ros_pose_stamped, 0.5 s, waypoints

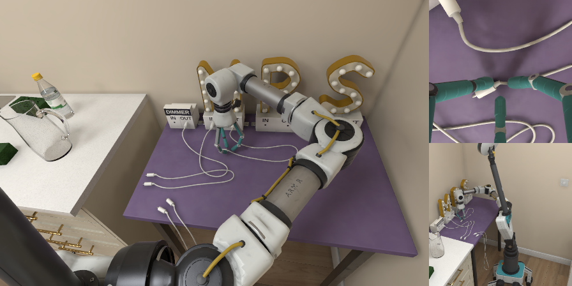R 606 -232 26, 0 0 -100, -93 -37 0, 22, tips 0 -17 200, 15 9 199, -15 8 200. Base. Camera 6 -276 696, 68 11 -72, 2 -99 -13
pose: {position: {x: 0.6059, y: -0.2316, z: 0.0261}, orientation: {x: 0.827, y: -0.562, z: -0.001, w: 0.002}}
gripper: {position: 0.0216}
thumb: {thumb_x: 0.0000, thumb_y: -0.0171, thumb_z: 0.1997}
index: {index_x: 0.0146, index_y: 0.0089, index_z: 0.1992}
middle: {middle_x: -0.0152, middle_y: 0.0084, middle_z: 0.1998}
base: {forward: 0.0000, left: 0.0000, turn_left: 0.000}

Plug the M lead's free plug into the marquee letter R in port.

pose: {position: {x: 0.6078, y: -0.2325, z: 0.0094}, orientation: {x: 0.827, y: -0.562, z: 0.001, w: 0.001}}
gripper: {position: 0.0220}
thumb: {thumb_x: 0.0000, thumb_y: -0.0175, thumb_z: 0.1998}
index: {index_x: 0.0150, index_y: 0.0091, index_z: 0.1997}
middle: {middle_x: -0.0154, middle_y: 0.0084, middle_z: 0.1998}
base: {forward: 0.0001, left: 0.0001, turn_left: 0.000}
